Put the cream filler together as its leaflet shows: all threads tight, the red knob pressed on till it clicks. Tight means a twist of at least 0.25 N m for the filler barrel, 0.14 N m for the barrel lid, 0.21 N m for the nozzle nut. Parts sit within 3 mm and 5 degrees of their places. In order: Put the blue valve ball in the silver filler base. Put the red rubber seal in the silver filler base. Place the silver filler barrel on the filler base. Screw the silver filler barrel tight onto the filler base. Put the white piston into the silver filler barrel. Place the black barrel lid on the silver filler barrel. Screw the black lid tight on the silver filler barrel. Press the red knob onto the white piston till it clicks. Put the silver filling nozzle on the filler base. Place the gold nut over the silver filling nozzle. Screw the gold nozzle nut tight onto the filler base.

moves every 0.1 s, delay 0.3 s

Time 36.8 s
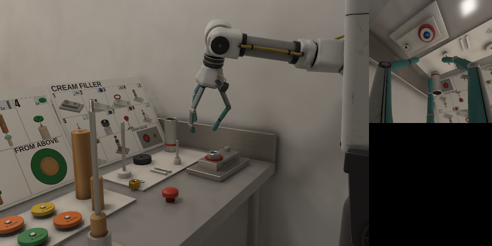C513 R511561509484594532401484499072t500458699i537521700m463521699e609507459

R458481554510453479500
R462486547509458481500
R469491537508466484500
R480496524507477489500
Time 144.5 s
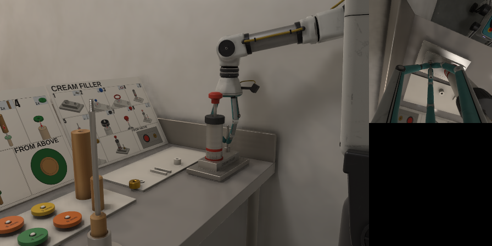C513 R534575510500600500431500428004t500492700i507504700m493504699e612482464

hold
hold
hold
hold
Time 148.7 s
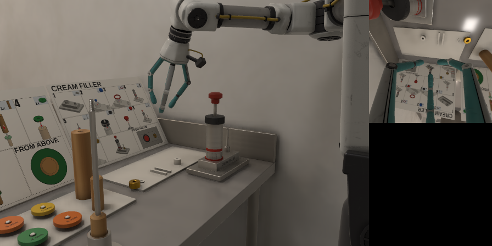C513 R481545491476592530414494449043t500472700i525514700m476514700e590484469

R475551451486502488500e449518492
R478550455487502487500e449519489
R482547461489501488500
R486540469492501491500
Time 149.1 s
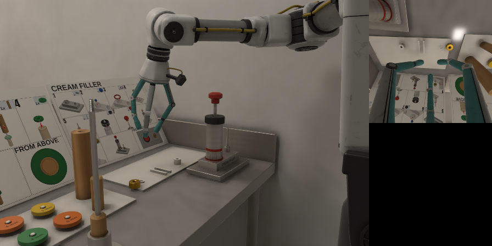C513 R472561476484598515413493452043t500472700i525514700m476514700e575491469

R492530479495501494500
R496520488
hold
hold
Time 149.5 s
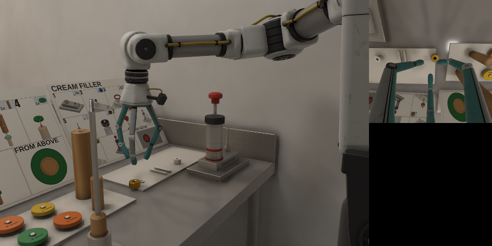C513 R465578462498600502411499454043t500472700i525514700m476514700e558498464

hold
hold
hold
R501506498
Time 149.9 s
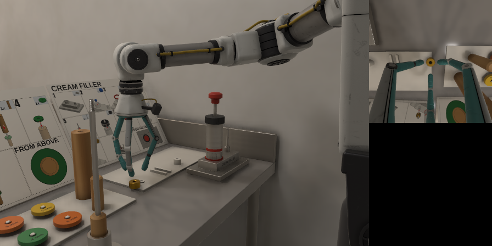C513 R465582460500600501411500454043t500472700i525514700m476514700e556499464

R501513498
R501520498
R501521498
R501520498500499500500
R501517499
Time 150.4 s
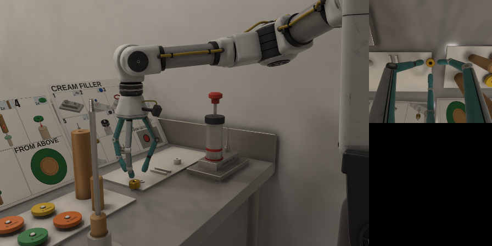C513 R465583460500600501411500454043t500472700i525514700m476514700e556500464

hold
R500505499500500500500
hold
Rt500505500i497498500m503498500
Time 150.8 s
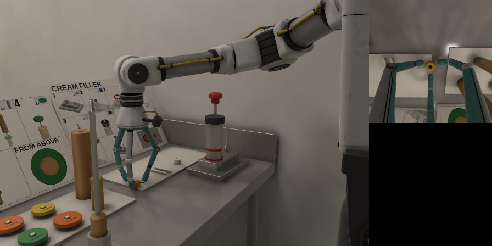C513 R465590460500600500411500454043t500472700i525514700m476514700e556503462

Rt500507500i495497500m508496500
Rt500507500i495497500m505497500
Rt500506500i495497500m505497500
Ri495497500m503498500
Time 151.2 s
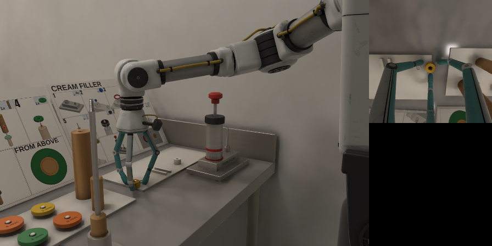C513 R465592460500600500411500454039t500475700i523513700m477513700e556503462

Rt500506498i494497498m506496498
Rt500509496i490495496m511493496
Rt500507497i492496497m509495497
Rt500507498i492495497m510494497
